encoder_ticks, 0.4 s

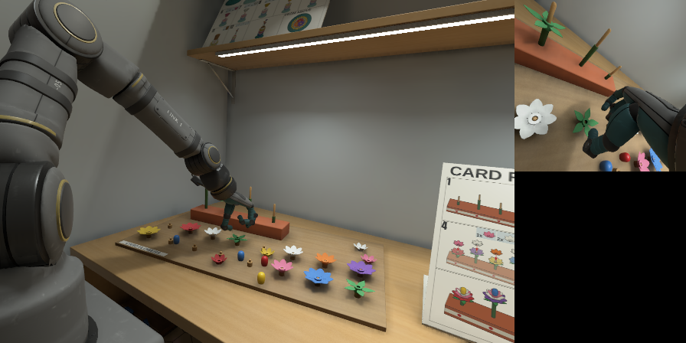R joints -59 33 -52 115 6 14 39, 516 49 52, 0 1 -100, 90 -44 0, 24, tips 13 14 90, 14 65 92, 6 37 62. Torso joints 498. Base. Camera -11 -340 314, 83 54 -16, 55 -83 5
1380,2428,1453,3361,2112,2208,2492,24,13,14,90,14,65,92,6,37,62,498,0,0,2048

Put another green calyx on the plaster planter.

1373,2432,1445,3364,2112,2211,2498,25,13,14,90,13,65,91,6,37,63,498,0,0,2048
